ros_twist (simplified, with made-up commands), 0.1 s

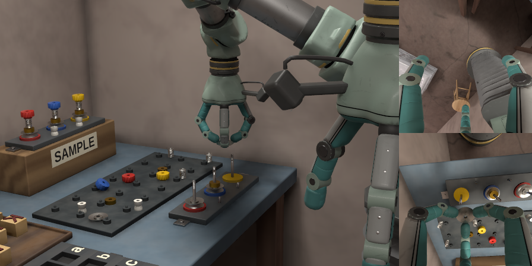R 77 -599 92, 0 -1 -100, 99 -15 0, 29, tips 0 -23 132, 20 11 132, -19 11 132. L 444 87 259, 0 0 -100, 0 -100 0, 142, tips 0 82 147, 71 -41 147, -71 -41 147. Base. Camera 826 362 468, -56 -78 -28, -81 59 -2

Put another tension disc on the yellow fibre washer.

right_twist: {linear: {x: 0.000, y: -0.002, z: -0.044}, angular: {x: 0.00, y: 0.00, z: 0.00}}
right_gripper: {position: 0.014}
right_thumb: {thumb_x: 0.000, thumb_y: 0.000, thumb_z: 0.000}
right_index: {index_x: 0.000, index_y: 0.000, index_z: 0.000}
right_middle: {middle_x: 0.000, middle_y: 0.000, middle_z: 0.000}
left_twist: {linear: {x: 0.000, y: 0.000, z: 0.000}, angular: {x: 0.00, y: 0.00, z: 0.00}}
left_gripper: {position: 0.142}
left_thumb: {thumb_x: 0.000, thumb_y: 0.000, thumb_z: 0.000}
left_index: {index_x: 0.000, index_y: 0.000, index_z: 0.000}
left_middle: {middle_x: 0.000, middle_y: 0.000, middle_z: 0.000}
cmd_vel: {linear: {x: 0.000, y: 0.000}, angular: {z: 0.00}}
